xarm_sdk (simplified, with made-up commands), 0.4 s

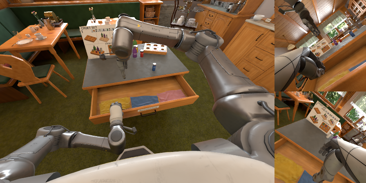R 582 2 1010, -5 0 -100, 100 3 -5, 71, tips 11 7 134, 25 94 135, 6 95 136, -11 96 131. L 440 57 834, 63 3 -77, -77 -4 -63, 0, tips 18 -46 134, 25 -55 136, 7 -53 135, -11 -56 131. Base. Camera 130 -12 1382, 61 -10 -79, -17 -99 0
right.set_servo_cartesian([581.7, 1.9, 1010.4, -176.9, 0.2, 91.7])
right.set_gripper_position(584)
right.move_thumb(11.5, 7.2, 134.1)
right.move_index(24.8, 94.3, 135.2)
right.move_middle(6.3, 94.8, 135.6)
right.move_ring(-11.4, 95.6, 131.3)
left.set_servo_cartesian([439.8, 57.0, 834.3, -140.8, -0.1, -87.0])
left.set_gripper_position(0)
left.move_thumb(17.8, -46.0, 133.6)
left.move_index(25.5, -54.8, 135.6)
left.move_middle(6.8, -53.3, 134.6)
left.move_ring(-11.4, -55.8, 130.8)
base.move(0.0, 0.0, 0.0)

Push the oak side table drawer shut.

right.set_servo_cartesian([590.7, 12.9, 1027.6, -179.0, 0.1, 90.8])
right.set_gripper_position(585)
right.move_thumb(11.9, 6.8, 134.1)
right.move_index(24.8, 94.2, 135.5)
right.move_middle(6.3, 94.6, 135.6)
right.move_ring(-11.4, 96.0, 131.3)
left.set_servo_cartesian([397.2, 28.2, 801.2, -131.1, -0.3, -86.8])
left.move_thumb(17.9, -46.6, 132.5)
left.move_index(24.9, -53.4, 134.7)
left.move_middle(5.8, -53.2, 134.6)
